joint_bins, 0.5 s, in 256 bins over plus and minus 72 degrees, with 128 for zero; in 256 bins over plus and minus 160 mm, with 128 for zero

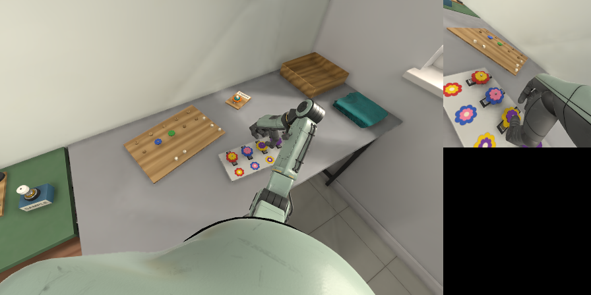R joints 4 33 83 38 -106 -58, 654 85 51, -10 2 -99, 35 94 -1, 19, tips 22 30 129, 23 84 130, 8 53 89, -13 49 79. Torso joints 570. Base. Head 24 54. Camera 97 29 741, 54 24 -81, 41 -91 0

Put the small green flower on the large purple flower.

112 122 144 122 133 148 45 128 128 128 128 128 128 128 128 128 128 128 128 128 128 128 128 128 128
